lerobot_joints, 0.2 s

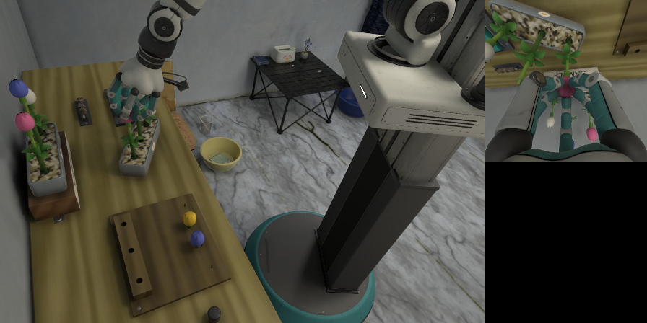R joints -6 44 99 3 13 -48, 700 75 206, 39 6 -92, 57 77 29, 24, tips 0 -19 145, 18 -5 145, 11 17 146, -12 17 147, -20 -5 146. Torso joints 861. Camera 480 760 718, -9 -72 -69, -99 1 12
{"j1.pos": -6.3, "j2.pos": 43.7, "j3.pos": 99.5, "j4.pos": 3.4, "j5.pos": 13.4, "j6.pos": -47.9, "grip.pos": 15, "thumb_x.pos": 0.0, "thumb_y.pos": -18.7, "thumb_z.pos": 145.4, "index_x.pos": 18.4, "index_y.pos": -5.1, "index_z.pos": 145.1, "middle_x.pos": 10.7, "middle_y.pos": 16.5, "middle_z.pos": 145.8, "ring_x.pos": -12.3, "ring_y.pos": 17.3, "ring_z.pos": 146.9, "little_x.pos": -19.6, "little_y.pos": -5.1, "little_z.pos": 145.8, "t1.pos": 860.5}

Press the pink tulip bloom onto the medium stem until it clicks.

{"j1.pos": -6.4, "j2.pos": 43.3, "j3.pos": 99.4, "j4.pos": 1.6, "j5.pos": 15.3, "j6.pos": -45.7, "grip.pos": 7, "thumb_x.pos": 0.0, "thumb_y.pos": -19.7, "thumb_z.pos": 145.4, "index_x.pos": 19.4, "index_y.pos": -5.1, "index_z.pos": 145.1, "middle_x.pos": 10.7, "middle_y.pos": 15.5, "middle_z.pos": 145.8, "ring_x.pos": -12.3, "ring_y.pos": 17.3, "ring_z.pos": 147.9, "little_x.pos": -19.6, "little_y.pos": -5.1, "little_z.pos": 146.8, "t1.pos": 859.5}
